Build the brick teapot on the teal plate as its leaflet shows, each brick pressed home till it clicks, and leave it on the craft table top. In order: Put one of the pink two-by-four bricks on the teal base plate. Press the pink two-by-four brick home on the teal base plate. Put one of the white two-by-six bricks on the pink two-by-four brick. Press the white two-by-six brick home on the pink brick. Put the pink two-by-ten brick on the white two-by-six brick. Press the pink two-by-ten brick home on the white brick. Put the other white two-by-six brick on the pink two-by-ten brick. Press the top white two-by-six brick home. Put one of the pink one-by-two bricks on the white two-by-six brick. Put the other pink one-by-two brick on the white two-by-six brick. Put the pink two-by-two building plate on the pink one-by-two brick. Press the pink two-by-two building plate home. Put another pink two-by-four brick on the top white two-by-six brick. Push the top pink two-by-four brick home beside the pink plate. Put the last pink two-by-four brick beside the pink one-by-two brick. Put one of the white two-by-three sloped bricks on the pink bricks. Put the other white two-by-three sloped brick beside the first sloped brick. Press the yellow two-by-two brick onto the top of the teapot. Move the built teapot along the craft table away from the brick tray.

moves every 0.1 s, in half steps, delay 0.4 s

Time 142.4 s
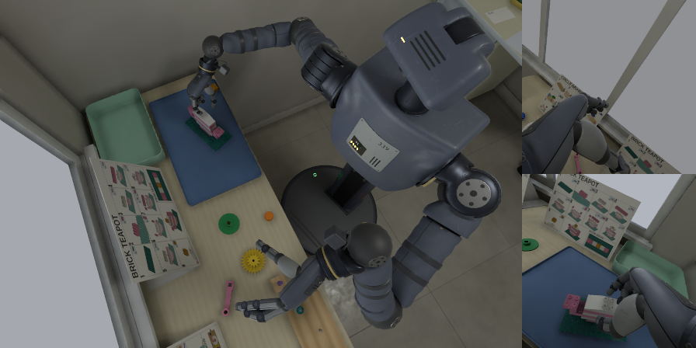C569 R450749413516595474415500447024t516519624i515574625m506543571r490542562l479540556e538709460 L495655258417548528530496595096t515512623i521394624m504394625r487393622l472396602e570702242

R509520546491534499500r500499501
R509522546491534499500r500499501
R508522544491534499500
R510522543492534501500l501499501
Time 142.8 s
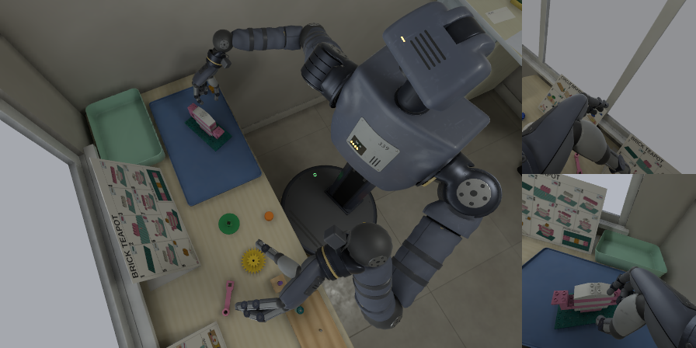C569 R451752423511592464404500472025t515519624i515574625m506543574r490541564l478540558e547712457 L495655258417548528530496595096t515512623i521394624m504394625r487393622l472396602e570702242

R510522543492536501500
R509522541490536502500
R509522541490534502500
R508522544493534503500
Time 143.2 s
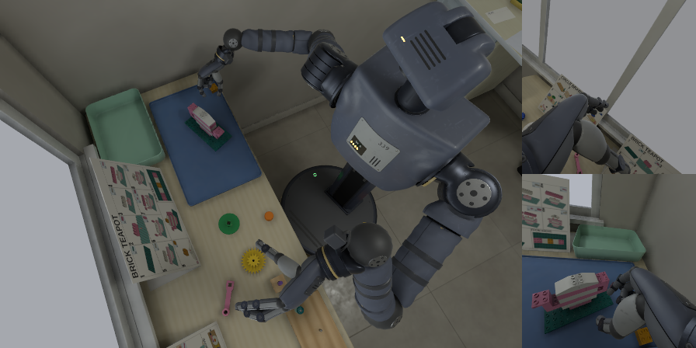C569 R453756433501589455400500498025t515519624i515574625m506543574r490540565l478540559e556716454 L495655258417548528530496595096t515512623i521394624m504394625r487393622l472396602e570702242

R508522544493534503500
R509524541491534504500
R509524541491536505500
R509522541493536505500
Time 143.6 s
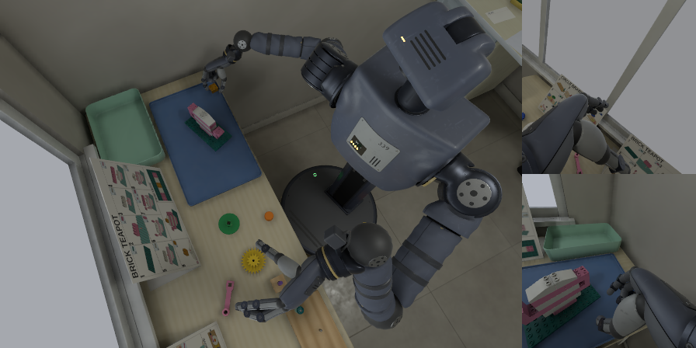C569 R454761442487586450403500525025t515519624i515574625m506543574r490540566l479539560e563720449 L495655258417548528530496595096t515512623i521394624m504394625r487393622l472396602e570702242

R511522541493534505500
R508522540494534507500e514516475
R508522540494534507500e512516474
R510522537494534507500e505524468
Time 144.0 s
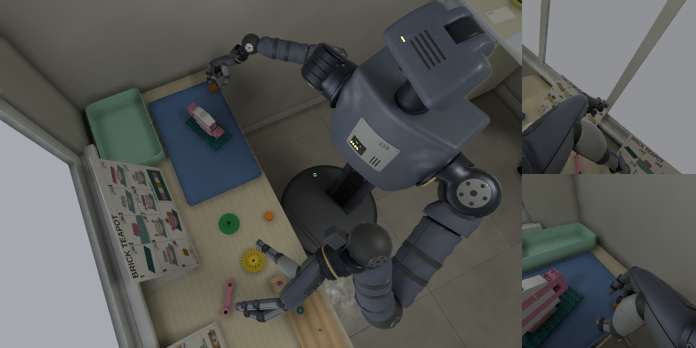C569 R455766452471582450413500550025t515519624i515574625m506543574r490540566l479539560e567725443 L495655258417548528530496595096t515512623i521394624m504394625r487393622l472396602e570702242

R508520533496530506500e499528464
R505514526498522505500
R504510516499514503500
R501506508
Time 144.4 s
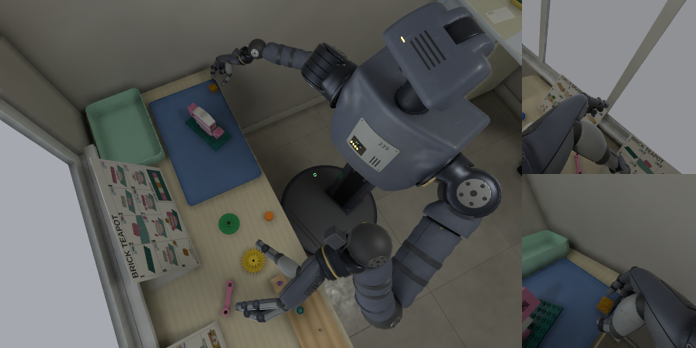C569 R456771461455577455429500571025t515519624i515574625m506543574r490540566l479539560e570729437 L495655258417548528530496595096t515512623i521394624m504394625r487393622l472396602e570702242

R501502504500502500500
hold
hold
R490502491
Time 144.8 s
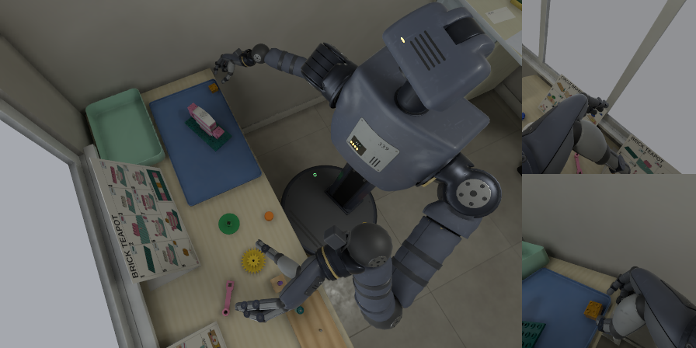C569 R457774467445574462443500582025t515519624i515574625m506543574r490540566l479539560e570734430 L494655258417548528530496595096t515512623i521394624m504394625r487393622l472396602e570702242

R479506484500502500500
R467514476
R462522472500502500500
R473532480
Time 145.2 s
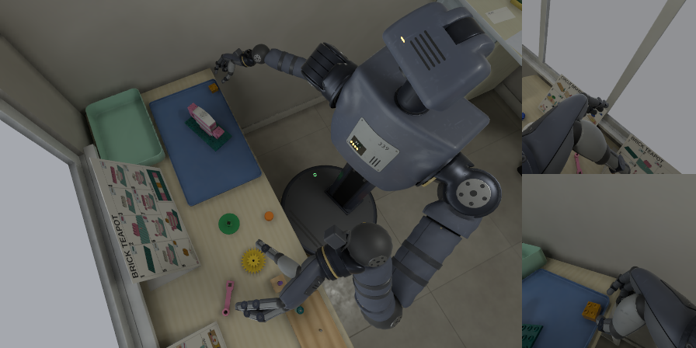C569 R457774468445574463444500583025t515519624i515574625m506543574r490540566l479539560e570734430 L495655258417548528530496595096t515512623i521394624m504394625r487393622l472396602e570702242

R488538492500502500500
R497530499
R499518498t500503500i500497500
R501510497t500511500i500489500
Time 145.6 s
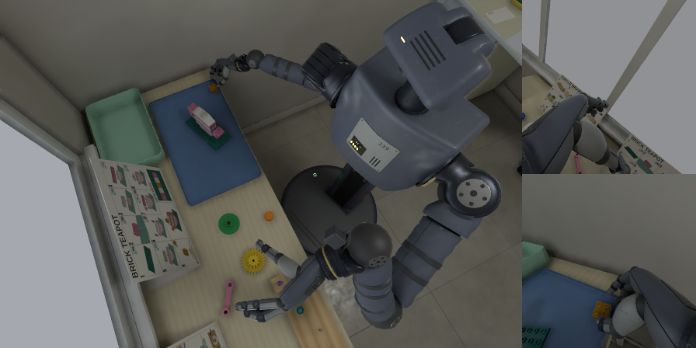C569 R451777463444574463445500583025t515519624i515574625m506543574r490540566l479539560e564738426 L495655258417548528530496595096t515512623i521394624m504394625r487393622l472396602e570702242

R502506499t500511500i500489500
Rt500510500i500490500
Rt501503499i501496499m500500499l500500499
Rt501508498i502490497m500500497r500500497l500500498
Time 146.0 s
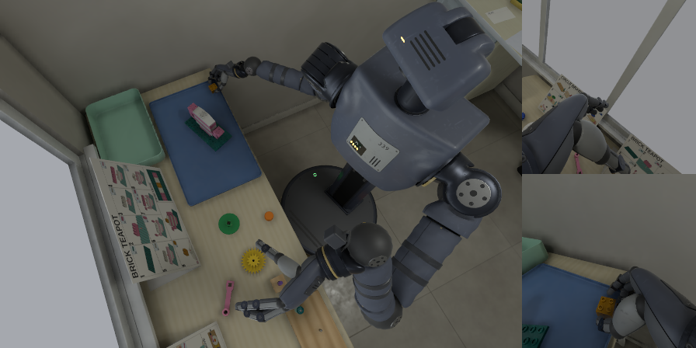C569 R449784462444574464446500584025t515519624i515574625m506543574r490540566l479539560e562740424 L495655258417548528530496595096t515512623i521394624m504394625r487393622l472396602e570702242

Rt501513496i502486495l501500497
Rt501514496m500500497r500500497
Rt501517496i502485496m500500497r500500497l501501497
R500496500m500500497r500500497
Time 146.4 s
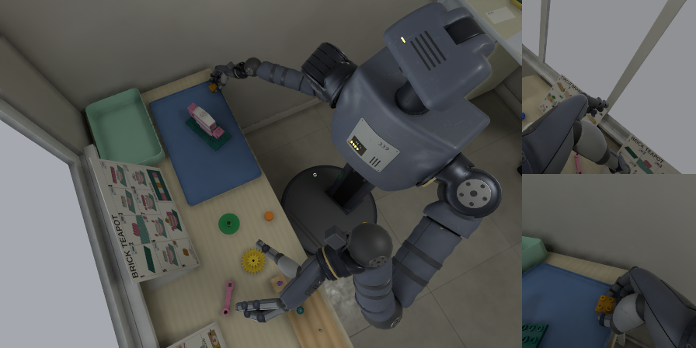C569 R450784462444574464446500584016t515525625i515568626m506543574r490540566l479539559e562740424 L495655258417548528530496595096t515512623i521394624m504394625r487393622l472396602e570702242

R500482500m500500497r500500497l500500498
R500468500500498500500i502484496m500500497r500500497l500500498
R499462496500486500500
R496458491500472500500i502483495m500500497r500501498l500501498
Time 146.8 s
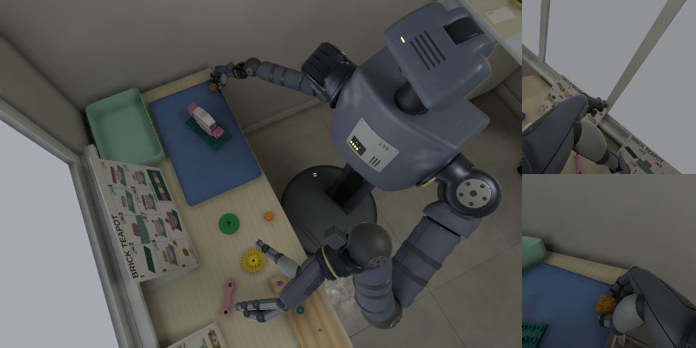C569 R450784462444574464446500584015t515526624i515567625m506543569r490540561l479539556e562740424 L495655258417548528530496595096t515512623i521394624m504394625r487393622l472396602e570702242

R496462484500466500500
R496466478500464500500
R493468471500464500500m500501498r499501499l500501499
R492470469498464501500
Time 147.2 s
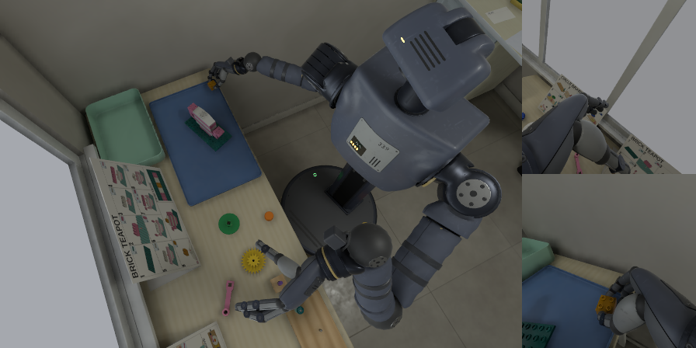C569 R449777461447574460440500580014t515526624i515567626m506543566r490540558l479540553e563738428 L494655258417548528530496595096t515512623i521394624m504394625r487393622l472396602e570702242

R494472466498464501500
R493474464500464500500m500501500r500501499l500501499
R493476464500464500500
R493478464498464501500
